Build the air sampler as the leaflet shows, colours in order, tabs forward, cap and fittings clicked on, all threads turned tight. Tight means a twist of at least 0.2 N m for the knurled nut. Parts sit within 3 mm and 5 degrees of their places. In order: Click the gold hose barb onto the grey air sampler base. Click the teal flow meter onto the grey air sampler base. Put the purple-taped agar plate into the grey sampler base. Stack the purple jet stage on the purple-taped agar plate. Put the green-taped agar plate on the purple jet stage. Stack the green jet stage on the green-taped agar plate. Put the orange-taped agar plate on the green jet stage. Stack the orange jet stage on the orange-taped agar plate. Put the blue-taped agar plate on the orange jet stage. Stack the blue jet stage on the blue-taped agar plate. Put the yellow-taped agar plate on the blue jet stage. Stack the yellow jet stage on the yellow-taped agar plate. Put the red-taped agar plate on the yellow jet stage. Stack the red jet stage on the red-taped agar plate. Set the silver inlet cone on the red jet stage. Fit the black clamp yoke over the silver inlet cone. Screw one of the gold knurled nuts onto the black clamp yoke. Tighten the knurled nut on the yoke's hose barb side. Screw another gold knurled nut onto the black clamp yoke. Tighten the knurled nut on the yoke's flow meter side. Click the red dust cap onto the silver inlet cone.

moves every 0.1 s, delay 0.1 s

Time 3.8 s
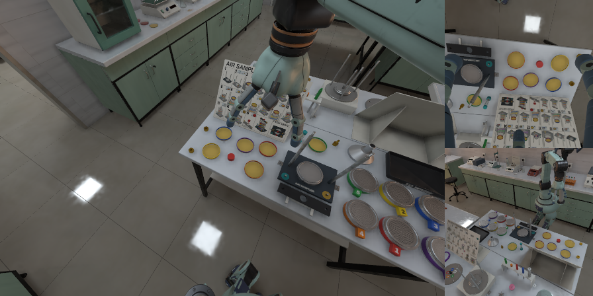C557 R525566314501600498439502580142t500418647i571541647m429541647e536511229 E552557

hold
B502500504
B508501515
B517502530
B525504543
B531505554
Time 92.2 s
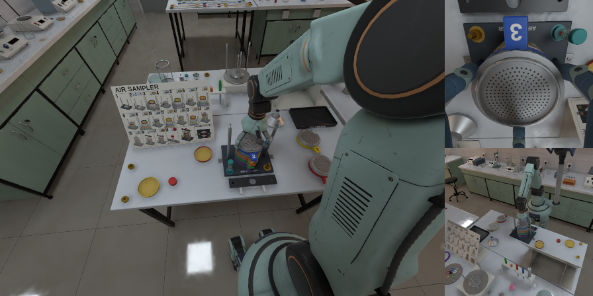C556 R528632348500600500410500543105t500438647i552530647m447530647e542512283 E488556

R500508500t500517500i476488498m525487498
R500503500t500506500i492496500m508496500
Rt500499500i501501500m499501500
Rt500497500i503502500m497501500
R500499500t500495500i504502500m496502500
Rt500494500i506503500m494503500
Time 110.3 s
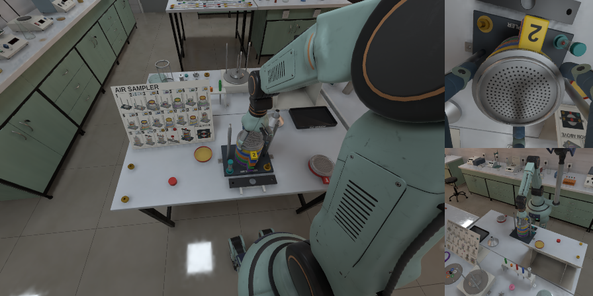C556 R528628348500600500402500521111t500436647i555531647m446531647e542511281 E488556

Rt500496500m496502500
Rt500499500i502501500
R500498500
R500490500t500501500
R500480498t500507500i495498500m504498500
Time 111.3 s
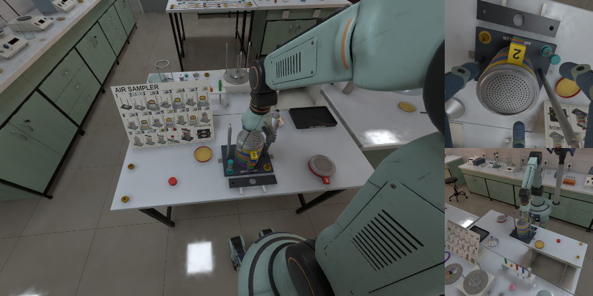C556 R526616336500600501402500521108t500439647i554531647m446531647e545506268 E488556

R475513460499499500500t500502499i497499499m502499499
R467518472t500504500m502499500
R460520486t500501500i500501500m499500500
R456520501t500503500i495497500m505497500
R456519513t500501500i500499500m501500500
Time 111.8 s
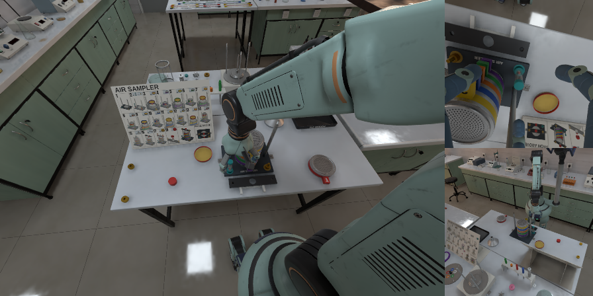C556 R509624321501600500402501520101t500441647i550529647m449529647e545505262 E488556

R459520522500499501500t500503500i495497500m504498500
R462521528t500501500i502501500m499501500
R466523532500499501500
R470526533t500499500
R474530534500499501500
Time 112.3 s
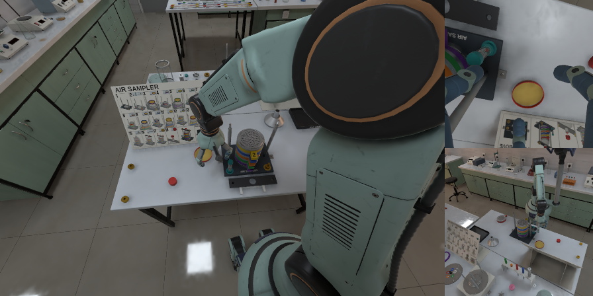C556 R488635335501600500402501519097t500444647i549528647m451528647e530513281 E488556

R478532534
R481533531501499501500
R485532526
R491526518501499501500
R495519510
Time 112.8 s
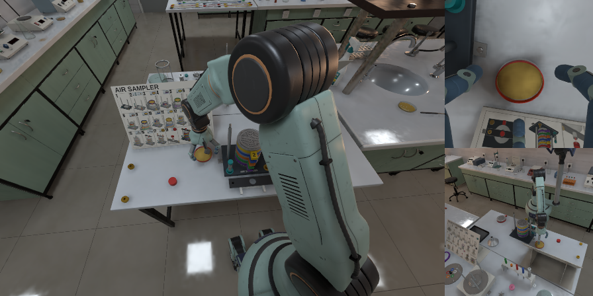C556 R478652350500600499402500517098t500443647i549528647m451528647e517529299 E488556

R498510504
hold
hold
R499510503
R498520506t500506500i496498500m504498500
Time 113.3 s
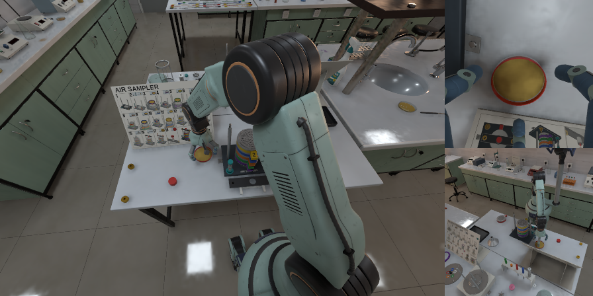C556 R477656352500600500401500517098t500443647i549528647m451528647e515532302 E488556

R498522506
R499518503i496498500
R500510500i496497500m504498500
Rt500502500i496497500m504498500
Rt500504500i496497500m504498500
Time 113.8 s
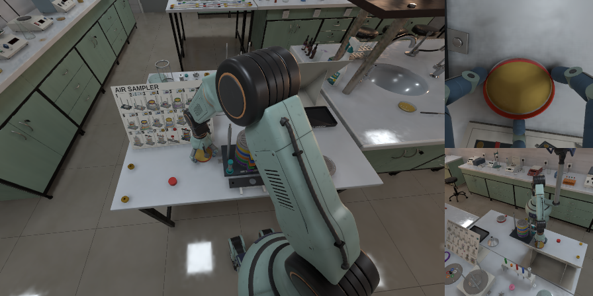C556 R477665354500600500401500517088t500449647i545526647m455526647e512538306 E488556

Rt500499500i500501500m499500500
R500498500t500504500i494497500m505497500
R501489501t500508499i488494498m511493498
R503478501t500512499i484491498m516491498
R507467503500502500500
R512457507500503500500
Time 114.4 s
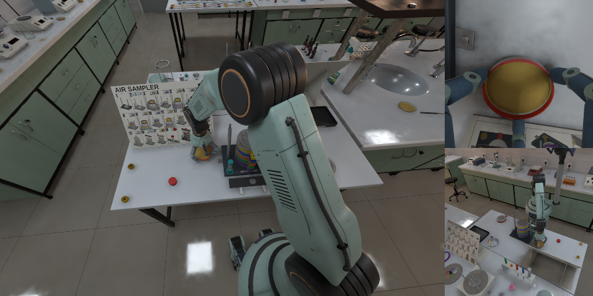C556 R477660354500600500401500517084t500450647i543525646m456525647e514535304 E488556

R515453508500504500500
R517452508500504499500
R520453508499504499500
R522454509499504500500
R526456509500503500500
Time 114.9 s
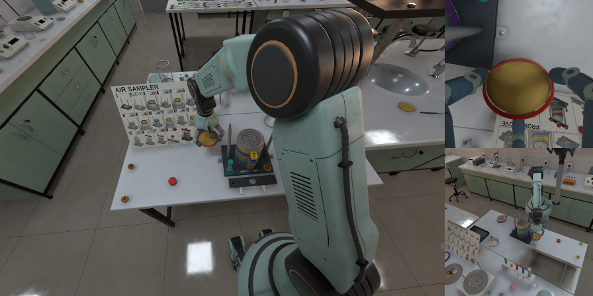C556 R486634358500600500403500524083t500450647i543525646m457524647e524524296 E488556

R530459508500503499500
R535465508
R541470510500502500500
R544474510500502500500m516493498
R545477509
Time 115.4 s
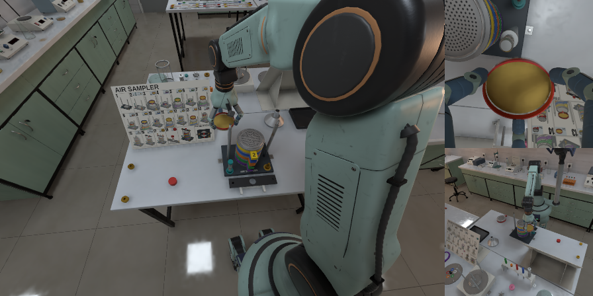C556 R504613363499600500404499529083t500450647i543525646m457524647e535516289 E488556

R544479500500501499500
R540483489
R531490474
R520501463500499499500
R511517465499498499500
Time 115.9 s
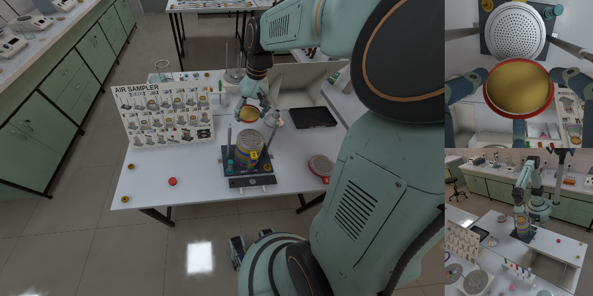C556 R526604359499600501405499530083t500451647i543525647m457525647e543510279 E488556

R504529476
R501529488
R500521496
R500510499
R500503499
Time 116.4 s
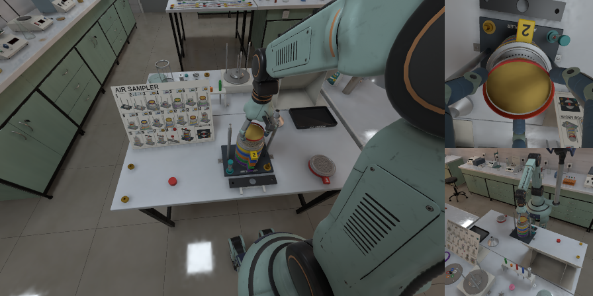C556 R529615348500600500404500529083t500451647i543524647m457525647e544509274 E488556

hold
hold
R500509501
R500518501
R500517501
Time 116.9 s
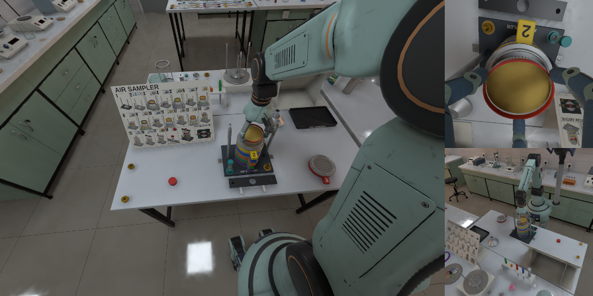C556 R529618348500600500404500529083t500451647i543524647m457525647e544509276 E488556

R500511500t500508499i489494499m511494499
Rt500503500i496498500m504498500
R500501500t500499500i501501500m499501500
Rt500497500i503502500m497502500
Rt500495500i504502500m496502500
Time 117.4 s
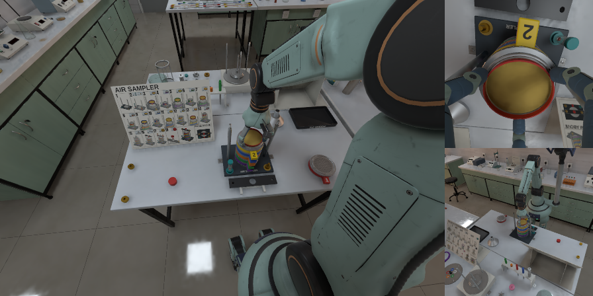C556 R529623348500600500404500529085t500450647i544525647m456526647e543510278 E488556

Rt500494500i505503500m495503500
Rt500496500i503502500m497502500
R500498500
R500489500
R501479499
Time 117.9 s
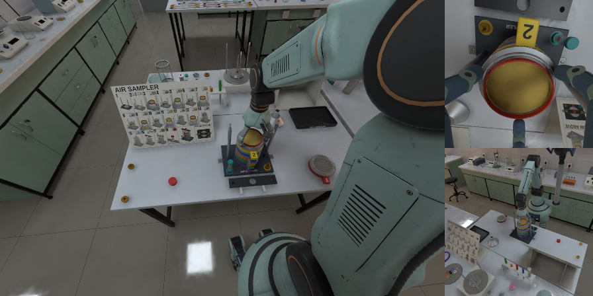C556 R529623348500600500404500529096t500444647i549528647m451528647e543510278 E488556

R507468497500503500500
R515460495500505500500
R527464493500506500500
R539474493500507500500
R547486495500506500500
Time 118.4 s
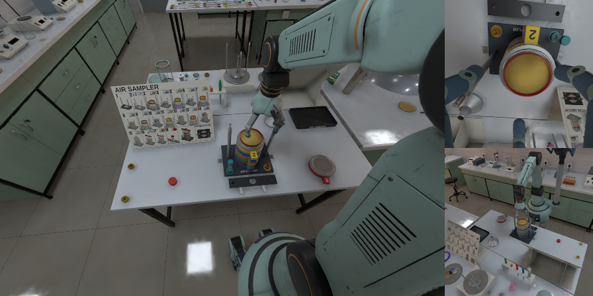C556 R535606346500600500406500535097t500444647i549528647m451528647e546506268 E488556

R550497496500504499500
R551505497499503499500
R551509497499503499500
R551513497500502499500
R550516496500502499500
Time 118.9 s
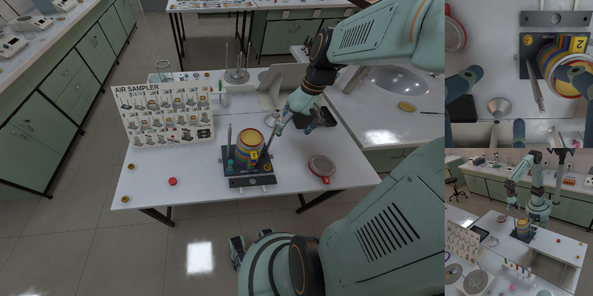C556 R562604343499600500409499542097t500444647i549528647m451528647e549506265 E488556

R547519492500502499500
R545523489500502499500t500498500i502501500m498501500
R541528485500503498500
R537532482500504498500t500494500i505503500m495502500
R534535481500504499500t500490500i508505500m491505500
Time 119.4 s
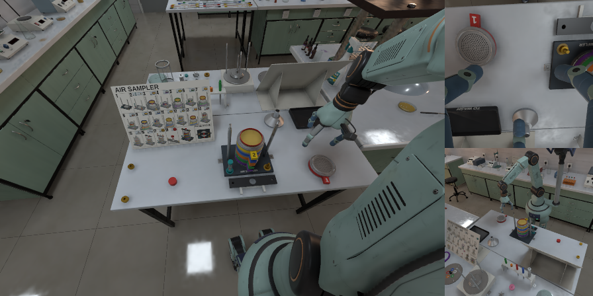C556 R587615338499600500411499546099t500442647i550529647m450529647e554507271 E488556

R533538482500504499500t500495500i504503500m495502500
R533538484500504499500t500494500i506503500m494503500
R532537486500504499500
R531537487500503499500
R528534490500502499500
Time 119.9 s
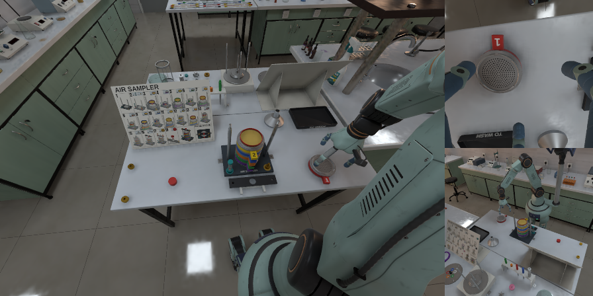C556 R605635329499600500415499553117t500433647i558533647m442533647e565512281 E488556

R520526493500502499500
R512518496
R505510498
hold
hold
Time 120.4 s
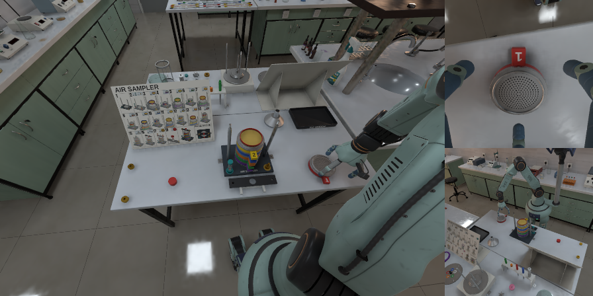C556 R615647326499600500417499555119t500432647i559534647m441534647e574517287 E488556

hold
R500504506
R501509514
R501515521
R501519524
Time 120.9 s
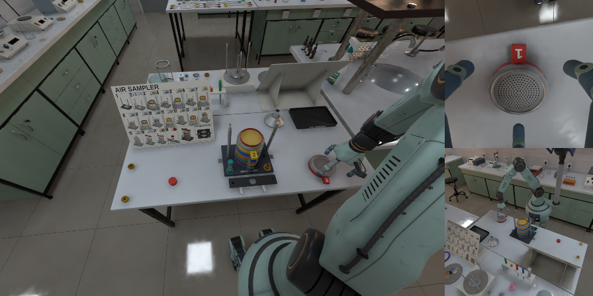C556 R615649328500600500417500555120t500432647i559533647m441534647e576519290 E488556

R501522518
R501524509
R500519503
R500513501t500506500i496498500m504498500
R500507500i492496500m508495500
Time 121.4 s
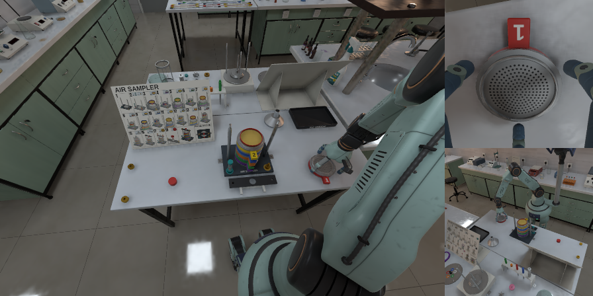C556 R615661336500600500417500555120t500432647i559534647m441534647e580527299 E488556

R500503500i492496500
Ri496498500m503499500
Rt500502500i494497500m506497500
Rt500514501i479488500m521489500
Rt500526499i465480495m535480495
Rt500529498i461478493m539478493
hold
R500499500
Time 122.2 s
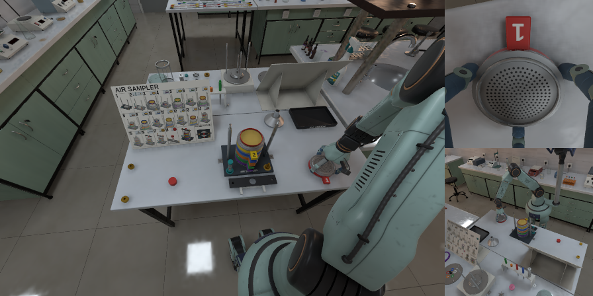C556 R615663336500600500417500555106t500439647i552530647m447530647e581528300 E488556

R499490499
R495480499
R484471496
R472467493500499500500
R464466492500498500500
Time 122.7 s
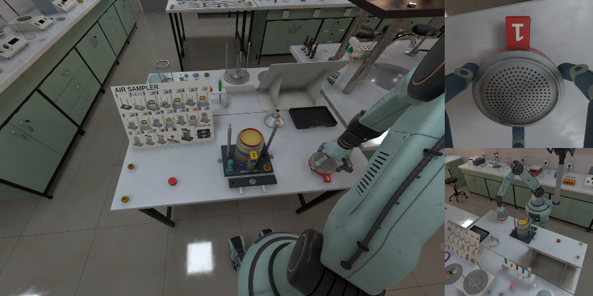C556 R610653335500600501416500555105t500439647i552530647m447530647e576523295 E488556

R460468490499497500500
R458471489499497501500
R457472490500498501500
R456474489500498501500
R455476488499497501500
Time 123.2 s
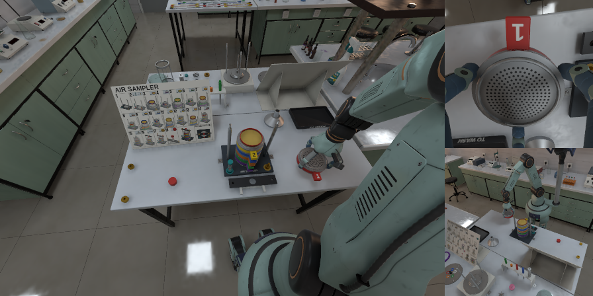C556 R588637330501600501414500551105t500439647i552530647m447530647e560511280 E488556

R454478488499497501500
R454478489500498501500
R454477491500497501500
R455475493499497501500
R456472496499498501500
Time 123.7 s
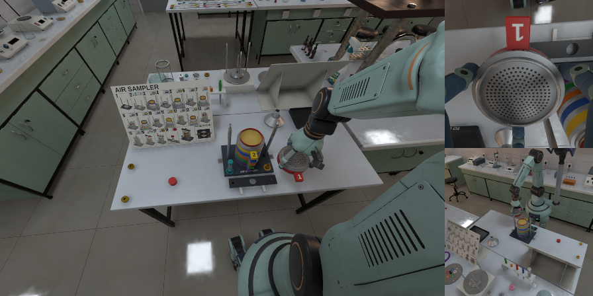C556 R563624324501600501412501547105t500439647i552530647m447530647e549505261 E488556

R458469502500498501500
R460470511500498501500
R461474521499498502500
R464482531499498502500
R468490538
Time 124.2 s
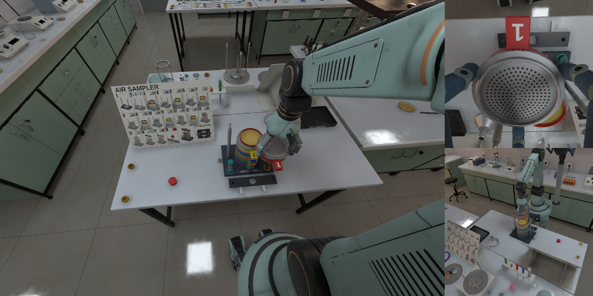C556 R541609330501600500410500544105t500439647i552530647m447530647e548504253 E488556

R472498541500499501500
R477505537
R484510527
R492512514
R497508506
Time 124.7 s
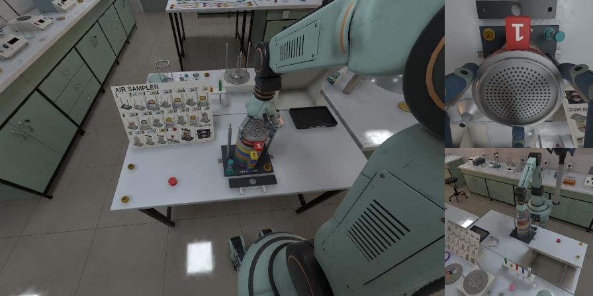C556 R529611347500600499409501542105t500439647i552529647m447530647e545507271 E488556

hold
hold
hold
R500506500500499500500
R499513500
R499516500
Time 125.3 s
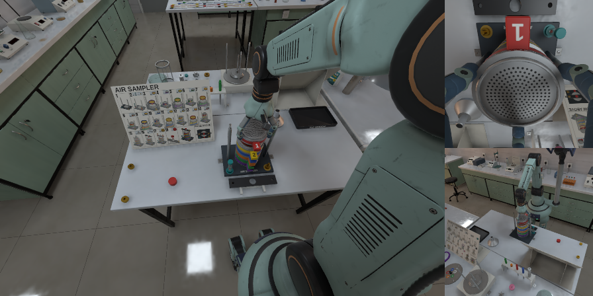C556 R529614348500600500409500542105t500439647i552529647m447530647e544508274 E488556

R500515500
R500511500
R500507500t500521499i471484497m529483497
Rt500507500i490495500m510494500
Rt500499500i501501500m499501500
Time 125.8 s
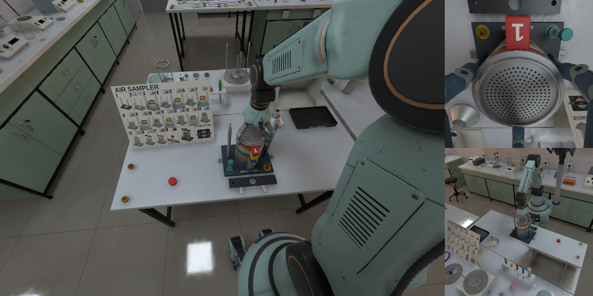C556 R528621348500600500409500542106t500439647i552530647m447530647e543510277 E488556

Rt500497500i503502500m497502500
Rt500495500i504502500m496503500
Rt500494500i505503500m495503500
Rt500496500m497502500
Rt500499500i502502500m499501500
R500498500
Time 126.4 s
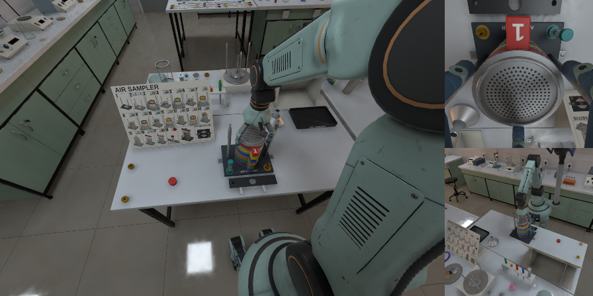C556 R528621348500600500409500542119t500431647i558533647m441533647e543510277 E488556

R500489500
R500478500t500508500i496498500m505498500
R500466503t500513500i491494500m510495500
R500458508i491494500m510495500
R500460520i491494500m510495500
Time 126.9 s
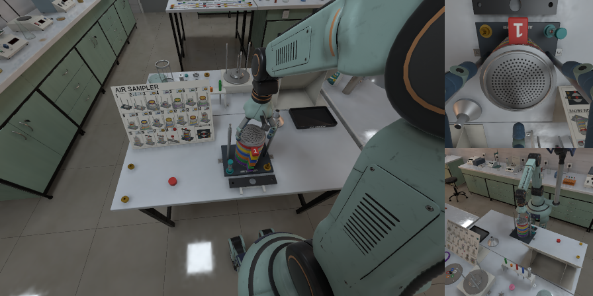C556 R528612349500600500409500542110t500439647i555532647m445532647e544508273 E488556

R502470532t500503500i490495500m510494500
R510488541t500503500i490495500m510494500
R518504545500501500500t500505500i490495500m510494500
R525516542t500507500i490494500m510494500
R529522538t500508500i490494500m510494500
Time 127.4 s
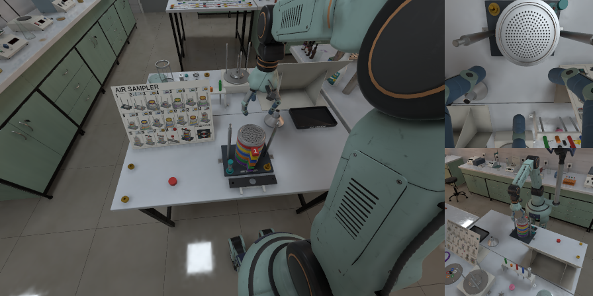C556 R533600366500600500409500542082t500447647i541524647m460523647e544512284 E488556

R532526534t500511500i489494500m511494500
R534527531t500512500i489494500m511494500
R535528529t500512500i495497500m505497500
R535528529501500499500t500513500i495497500m504497500
R534528531t500504499i495497499m505497499
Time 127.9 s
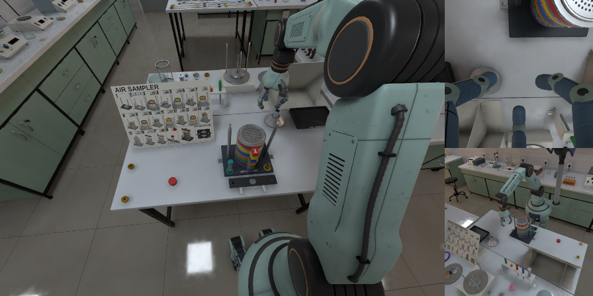C556 R550613384499600499409500542049t500463647i527516647m474515647e549523302 E488556

R532529531t500505498i490494497m510494497
R531531531t500503499i497498499m503499499
R530532530501499500500t500507499i496497498m504498498
R527533527t500499501i503501501m497502501
R523533523t500500501i504502501m496502501
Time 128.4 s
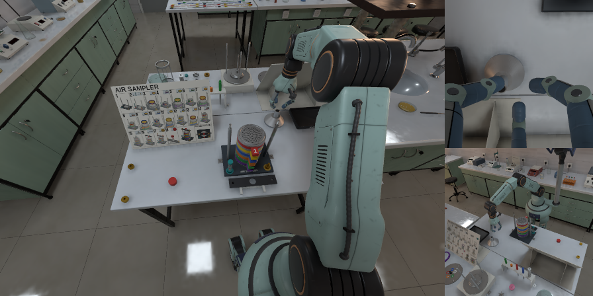C556 R567629401499600499409500542033t500472646i520512645m480511645e557541319 E488556

R516527515
R509520508
R503510503
hold
hold
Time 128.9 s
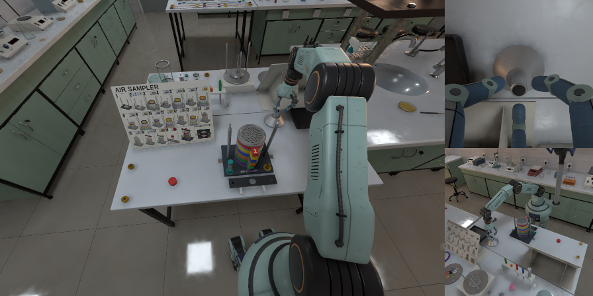C556 R575641408499600500409500541038t500472647i524513646m477513646e561553326 E488556

R500500500
R500501501
R499505505
R499511508
R499518507
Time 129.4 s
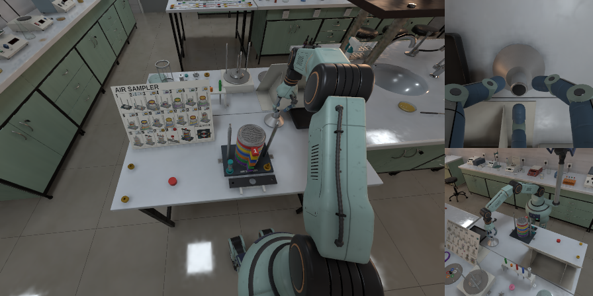C556 R575642409500600500409500541039t500472647i524513646m477513646e561554327 E488556

R499521504t500505500i496498500m503498500
R500519502
R500513500t500505500m504498500
R500507500t500505500i496498500m504498500
Rt500505500i496498500
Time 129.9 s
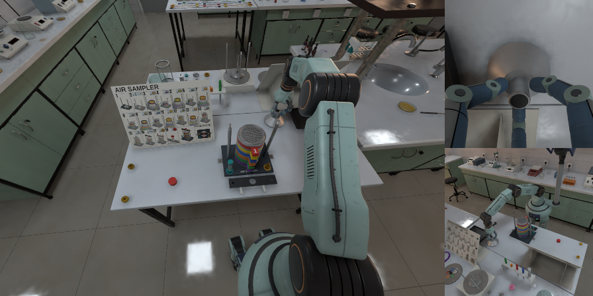C556 R575652411500600500409500541031t500477647i520512646m479512646e561561330 E488556

Rt500505500m504498500
Rt500505500i496498500m501499500
Rt500502499i499499499
Rt500511494i487492493m513492493
R500498500t500519489i477486485m524486485
R499490499
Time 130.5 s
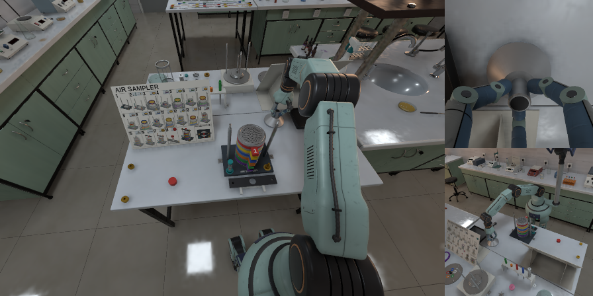C556 R575652411500600500409500541024t500481647i517510647m481511647e561561330 E488556

R498479497t500517491i478488487
R493470488
R488464479t500518490i477488485m524486485
R484462473t500520489i474486483m526484483
R482463470t500523487i471485480m529483479
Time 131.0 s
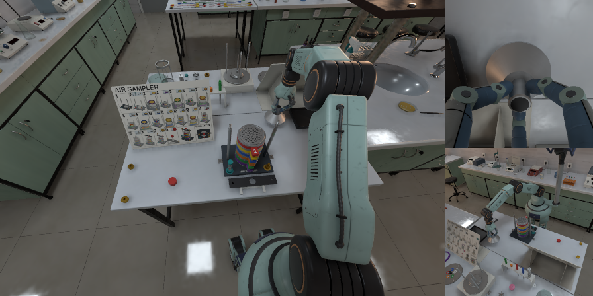C556 R571640406500600501409499541021t500483646i516509646m483510646e559549324 E488556

R481464469t500524486i470484478m530482478
R481465469
R479465470
R477464471
R475463473
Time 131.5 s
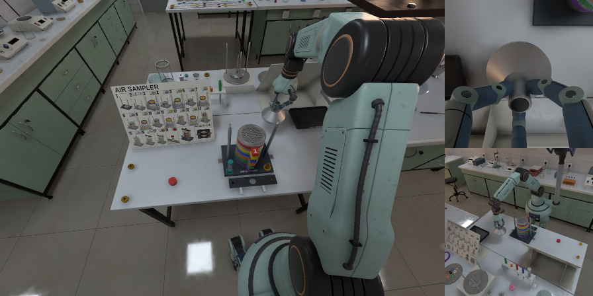C556 R561620390500600501409499541020t500484646i516509645m483510646e553528307 E488556

R473464475
R470465477
R469467477
R469470474
R469474469
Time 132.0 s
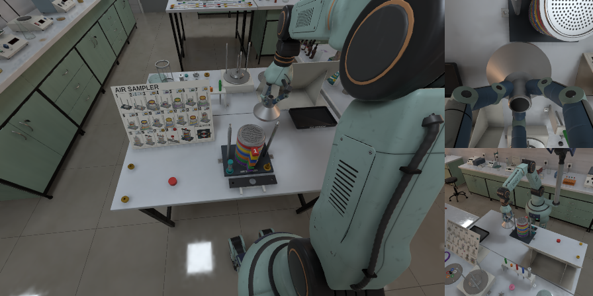C556 R546601376500600501409500542020t500484646i516509645m483510646e547516291 E488556

R472482463
R476489459
R481499458t500523487i470485479
R485507462
R491512474
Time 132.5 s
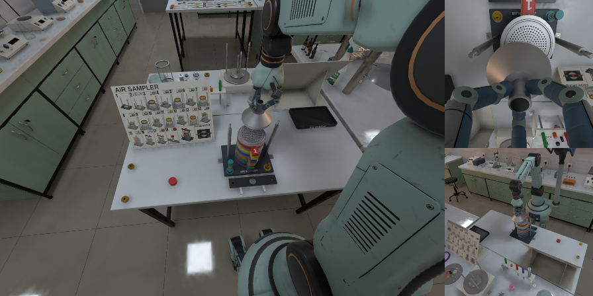C556 R531593356500600501409500541020t500484646i516509645m483510646e545508272 E488556

R496513487
R498508495
hold
hold
hold
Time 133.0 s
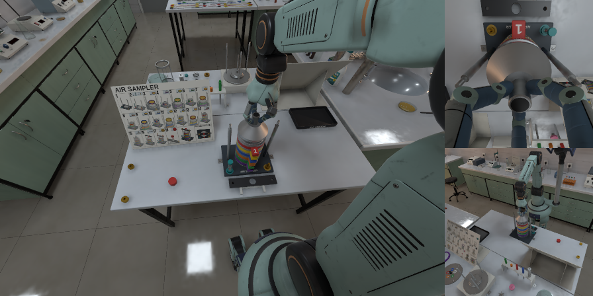C556 R529598348500600501409500541020t500484646i516509645m483510646e546506267 E488556

R501508500
R501515500i469486478m531483477
R500514500
R500510500t500517490i476489485m525486484
Rt500506497i491495496m509495496
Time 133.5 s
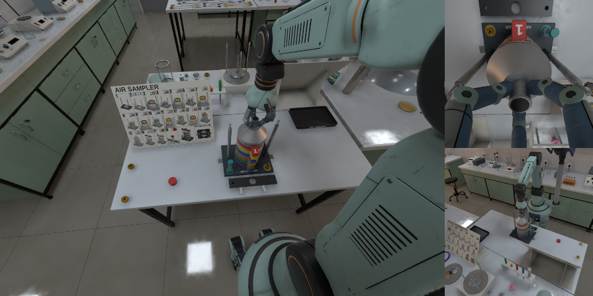C556 R529603348500600500409500541020t500484645i515509645m483510646e545507269 E488556

R500500500t500499500i501500500m499500500
Rt500497500i503501500m497501500
Rt500495500i504502500m496502500
Rt500493500i505503500m495503500
Rt500494500
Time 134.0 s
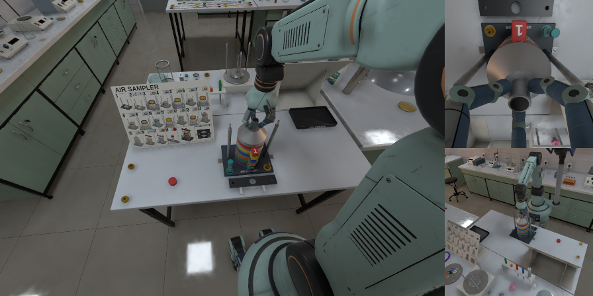C556 R529604348500600500409500541028t500479646i519511646m480512646e545507269 E488556

R500499500t500496501m499501501
R500493500i501501501
R500486500
R500480500
R500477500
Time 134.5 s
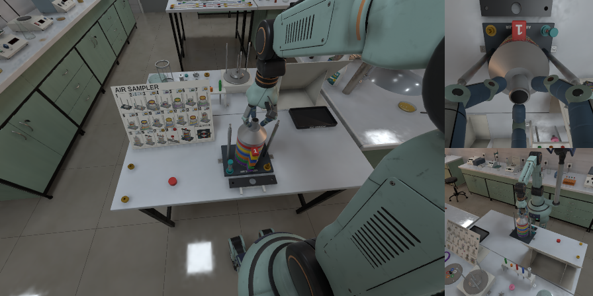C556 R529600348500600500409500541036t500474647i523513647m477513647e545507268 E488556

R500481500
R500487500
R500493500
hold
hold
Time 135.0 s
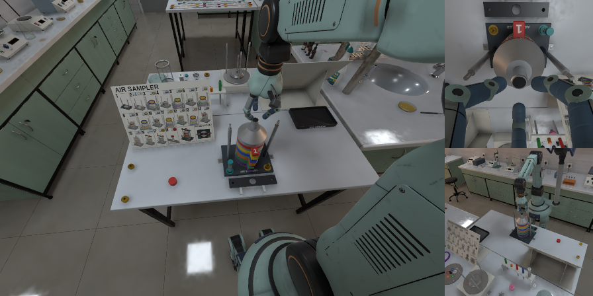C556 R529592348500600500409500541036t500474647i523513647m478513647e546506265 E488556

hold
B499501500
B497506500
B495513500
B493519500
B490524500
B488529500
